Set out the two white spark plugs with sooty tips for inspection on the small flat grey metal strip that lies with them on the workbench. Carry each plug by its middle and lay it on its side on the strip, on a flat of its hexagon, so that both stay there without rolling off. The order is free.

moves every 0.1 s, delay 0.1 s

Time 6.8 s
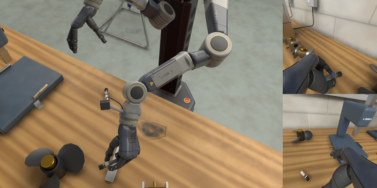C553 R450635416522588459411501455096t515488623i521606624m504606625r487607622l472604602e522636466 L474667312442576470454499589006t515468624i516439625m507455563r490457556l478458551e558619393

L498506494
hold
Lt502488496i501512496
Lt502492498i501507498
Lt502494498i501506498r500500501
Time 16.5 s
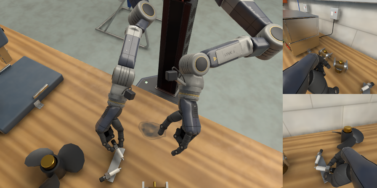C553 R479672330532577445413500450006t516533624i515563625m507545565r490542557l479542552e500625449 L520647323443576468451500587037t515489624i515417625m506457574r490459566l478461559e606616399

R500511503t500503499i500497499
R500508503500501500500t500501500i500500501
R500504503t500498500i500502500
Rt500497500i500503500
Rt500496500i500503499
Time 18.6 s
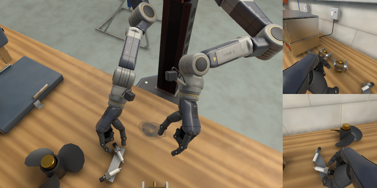C553 R478673332531577445413500451023t515520624i515574625m506543574r490540566l479539559e502627451 L520647323443576468451500587037t515489624i515417625m506457574r490459566l478461559e606616399

R490457519t500491500i500509500
R491456517t500491500
R492459513
R494464510
R496473507e504487497
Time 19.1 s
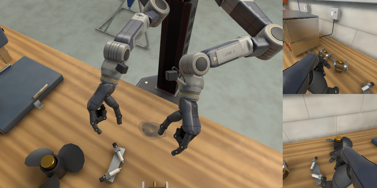C553 R473651341531577444413500451036t515512624i515583625m506543574r490540566l479539559e514622453 L520646323443576468451500587037t515489624i515417625m506457574r490459566l478461559e606616399

R498481505e503489498
R498489504
hold
hold
hold
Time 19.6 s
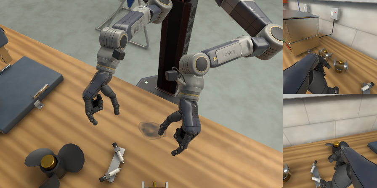C553 R472642343531577445413500451037t515511624i515583625m506543574r490540566l479539559e516618453 L520647323443576468451500587037t515489624i515417625m506457574r490459566l478461559e606616399

hold
hold
R500500501
hold
hold
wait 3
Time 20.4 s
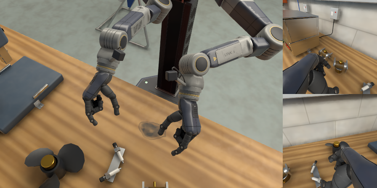C553 R472643342531577445413500451037t515511624i515583625m506543574r490540566l479539559e516618453 L520647323443576468451500587037t515489624i515417625m506457574r490459566l478461559e606616399

hold
hold
hold
hold
hold
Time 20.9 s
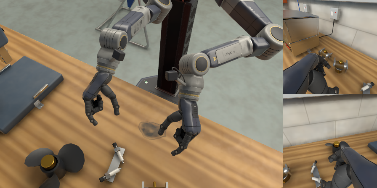C553 R472643342531577445413500451037t515511624i515583625m506543574r490540566l479539559e516618453 L520647323443576468451500587037t515489624i515417625m506457574r490459566l478461559e606616399

done
